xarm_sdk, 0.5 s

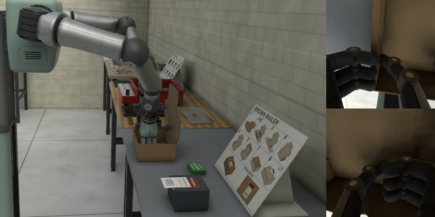R 497 -31 821, 1 30 -96, -1 -96 -30, 0, tips 0 -1 145, 23 11 108, 0 11 108, -23 11 108. L 501 93 861, 0 12 -99, -1 -99 -12, 0, tips 0 4 146, 23 -12 111, 0 -12 112, -23 -13 112. Base. Camera 253 -1653 1415, 18 95 -24, 98 -17 5
right.set_servo_cartesian([497.3, -30.7, 820.7, -162.8, -0.3, -0.6])
right.set_gripper_position(0)
right.move_thumb(0.0, -0.7, 145.3)
right.move_index(23.0, 10.7, 108.3)
right.move_middle(0.0, 11.2, 108.3)
right.move_ring(-23.0, 11.0, 108.3)
left.set_servo_cartesian([500.8, 92.8, 861.2, -173.3, 0.2, -0.7])
left.set_gripper_position(0)
left.move_thumb(0.0, 4.2, 146.5)
left.move_index(23.0, -12.1, 111.3)
left.move_middle(0.0, -12.5, 111.9)
left.move_ring(-23.0, -12.6, 111.8)
base.move(0.0, 0.0, 0.0)

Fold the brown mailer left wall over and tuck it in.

right.set_servo_cartesian([497.5, -33.8, 804.9, -163.7, -0.3, -0.8])
right.set_gripper_position(1)
right.move_thumb(0.0, -4.8, 147.9)
right.move_index(23.0, 10.5, 109.1)
right.move_middle(0.0, 10.4, 108.9)
right.move_ring(-23.0, 11.1, 108.8)
left.set_servo_cartesian([501.3, 95.0, 855.1, -168.5, 0.3, -0.7])
left.move_thumb(0.0, -7.7, 140.2)
left.move_index(23.0, -11.5, 108.6)
left.move_middle(0.0, -11.5, 109.1)
left.move_ring(-23.0, -11.0, 108.6)
